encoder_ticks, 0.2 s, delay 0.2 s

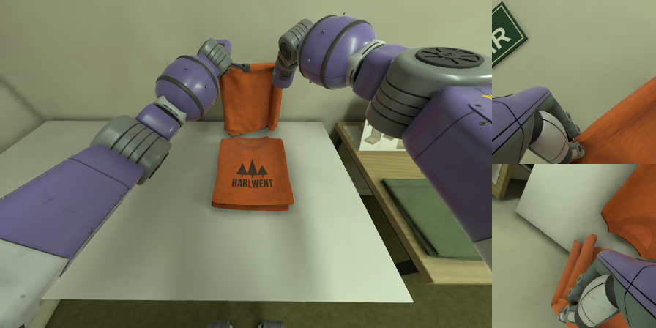R joints 116 12 -95 40 -110 48 36, 820 -135 1110, 99 3 -10, -10 0 -99, 1, tips 20 33 125, 21 51 126, 3 47 125, -13 48 121. L joints 94 4 -42 48 -3 -42 45, 823 68 1119, 64 2 -77, -77 -2 -64, 1, tips 15 -35 124, 21 -51 126, 5 -51 128, -13 -49 123. Torso joints 455. Base. Head 0 49. Camera 154 0 1338, 66 0 -75, 0 -100 0
3370,2189,967,2501,797,2596,2454,1,20,33,125,21,51,126,3,47,125,-13,48,121,3119,2090,1571,2593,2010,1572,2559,1,15,-35,124,21,-51,126,5,-51,128,-13,-49,123,455,0,0,2048,2047,2602

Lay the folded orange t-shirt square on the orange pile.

3366,2245,943,2628,757,2619,2542,0,21,77,102,19,27,113,5,36,118,-13,47,122,3046,2125,1572,2715,1980,1526,2580,0,21,-77,102,18,-25,112,5,-35,118,-13,-47,121,455,0,0,2048,2047,2600
